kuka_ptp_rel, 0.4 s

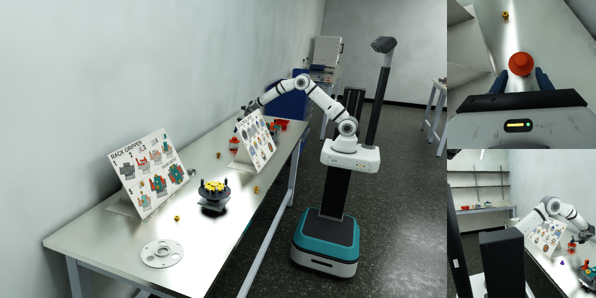R joints 92 47 81 -124 -53 -111, 181 -682 85, 66 -22 -72, -31 -95 1, 59. Torso joints 484. Base. Camera 2136 -6 763, -86 -35 -36, -39 92 4

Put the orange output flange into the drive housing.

PTP_REL {A1 -3.61, A2 2.68, A3 -2.83, A4 0.76, A5 2.16, A6 2.26}
GRIP(54.0)
